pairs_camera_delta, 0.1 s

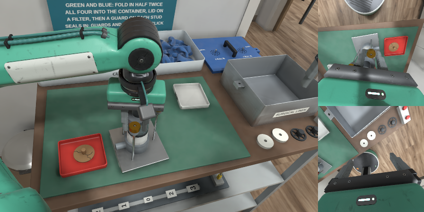R 429 -50 579, -12 69 72, 98 17 -1, 110. L -55 43 528, -11 69 72, -99 -5 -11, 32. Base. Camera 591, 12 -69 -72

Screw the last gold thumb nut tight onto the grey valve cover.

R: position x=+0 y=+0 z=+0 rotation rx=+0.1 ry=+0.0 rz=+0.0 | L: position x=+0 y=+0 z=+0 rotation rx=+2.8 ry=-19.0 rz=-20.4 | base forward=+0 left=+0 turn_left=+0.0
